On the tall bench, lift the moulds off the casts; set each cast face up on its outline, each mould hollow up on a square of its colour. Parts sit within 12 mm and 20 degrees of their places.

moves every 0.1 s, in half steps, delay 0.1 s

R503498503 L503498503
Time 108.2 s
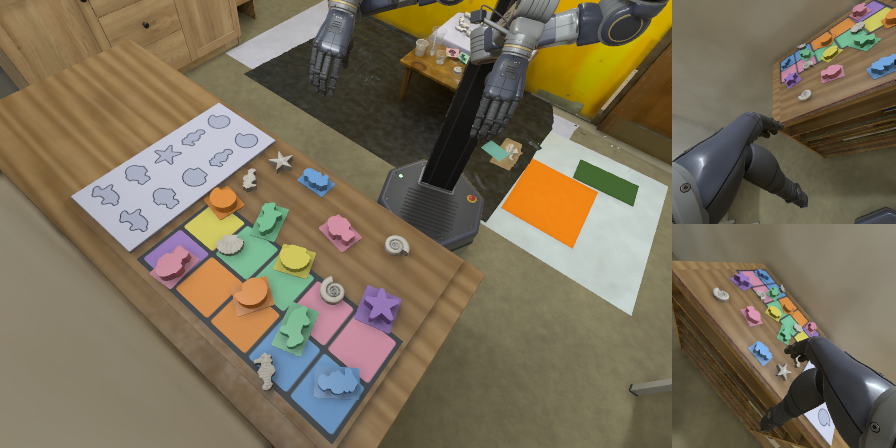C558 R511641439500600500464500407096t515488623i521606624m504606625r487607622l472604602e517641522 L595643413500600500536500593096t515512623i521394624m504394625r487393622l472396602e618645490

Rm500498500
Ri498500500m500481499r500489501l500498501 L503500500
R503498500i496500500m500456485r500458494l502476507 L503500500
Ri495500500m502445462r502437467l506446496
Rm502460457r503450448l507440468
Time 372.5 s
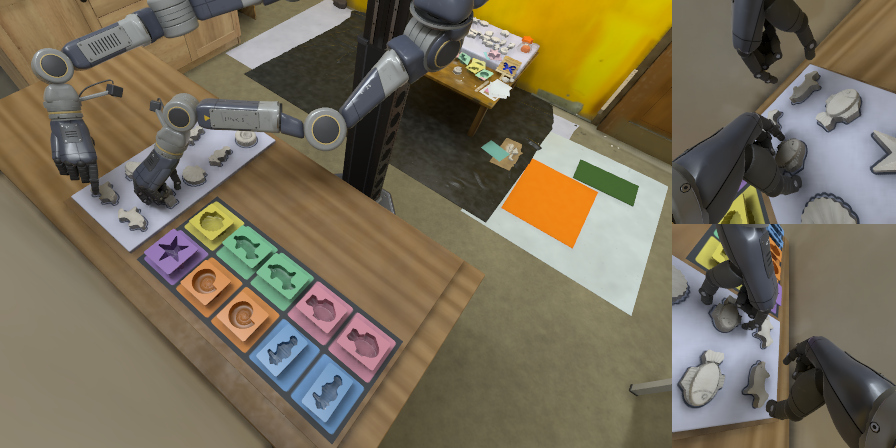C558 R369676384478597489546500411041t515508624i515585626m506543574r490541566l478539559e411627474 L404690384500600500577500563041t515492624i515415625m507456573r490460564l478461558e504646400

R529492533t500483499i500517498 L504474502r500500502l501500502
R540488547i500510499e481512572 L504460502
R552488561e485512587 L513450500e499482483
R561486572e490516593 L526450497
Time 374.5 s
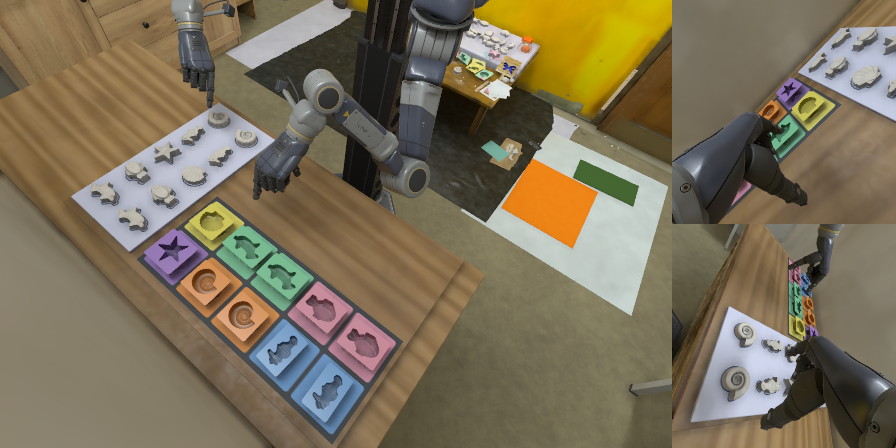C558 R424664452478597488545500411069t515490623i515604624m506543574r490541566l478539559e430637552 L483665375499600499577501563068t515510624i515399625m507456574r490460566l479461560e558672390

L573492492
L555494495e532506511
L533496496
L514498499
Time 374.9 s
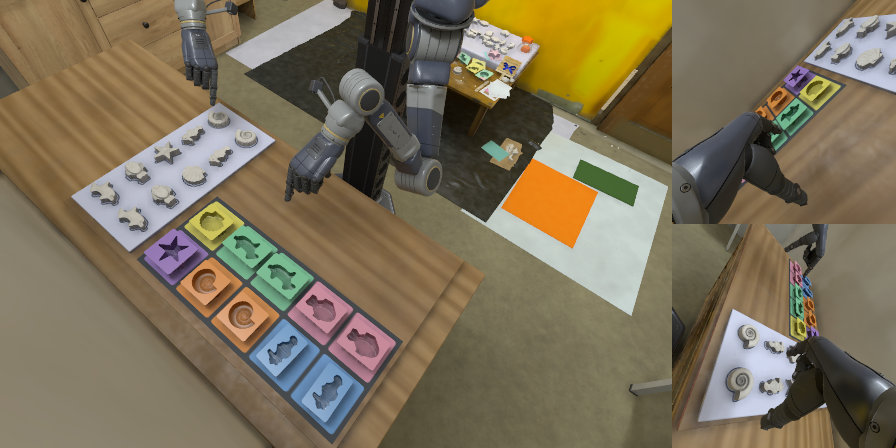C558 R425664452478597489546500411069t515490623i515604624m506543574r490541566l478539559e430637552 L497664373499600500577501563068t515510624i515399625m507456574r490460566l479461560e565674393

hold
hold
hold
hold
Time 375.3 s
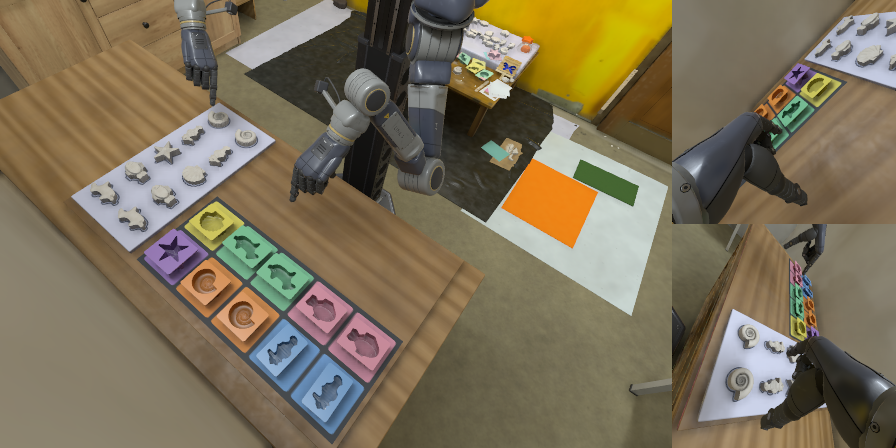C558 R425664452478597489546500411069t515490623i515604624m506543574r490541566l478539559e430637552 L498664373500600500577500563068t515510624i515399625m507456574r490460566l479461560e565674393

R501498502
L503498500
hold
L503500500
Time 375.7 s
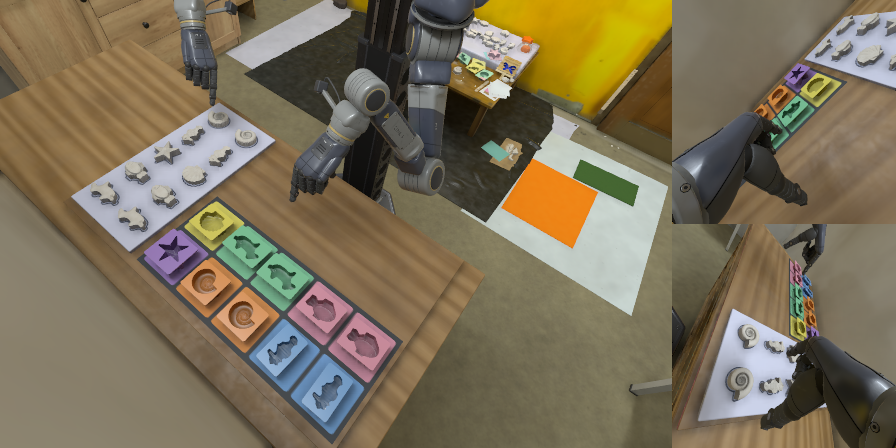C558 R425664452478597489546500411069t515490623i515604624m506543574r490541566l478539559e430637553 L498664373500600500577500563068t515510624i515399625m507456574r490460566l479461560e565674393

hold
hold
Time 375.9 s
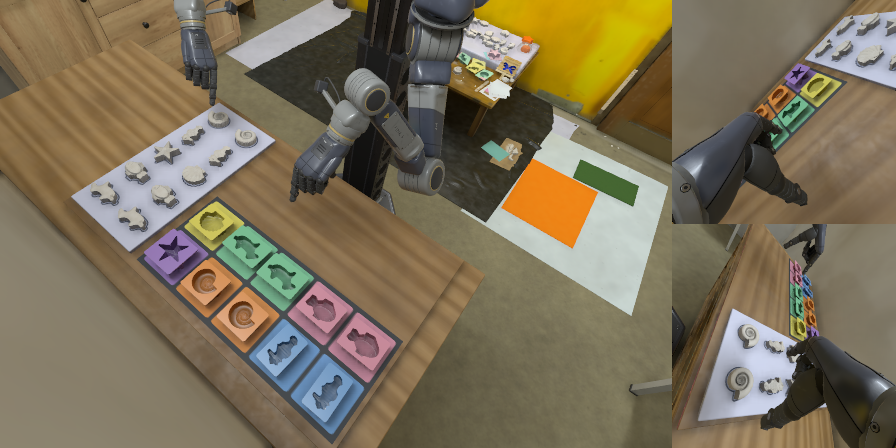C558 R425664452478597489546500411069t515490623i515604624m506543574r490541566l478539559e430637552 L498664373500600500577500563068t515510624i515399625m507456574r490460566l479461560e565674393

hold
hold
hold
hold
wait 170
done
